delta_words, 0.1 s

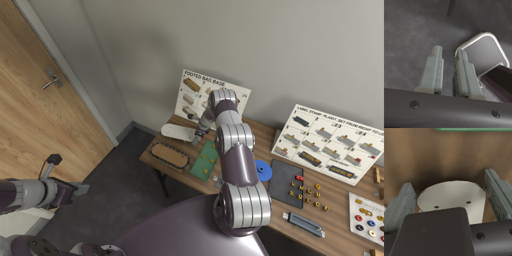R 26 857 588, -30 95 7, -26 -1 -97, 94. L -377 586 189, 13 92 38, 94 1 -34, 18. Base. Head -23 53. Camera 880, 0 80 60, 100 0 0

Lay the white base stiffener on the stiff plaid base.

R left 3 away 1 tipaway 0 L right 0 B500500500
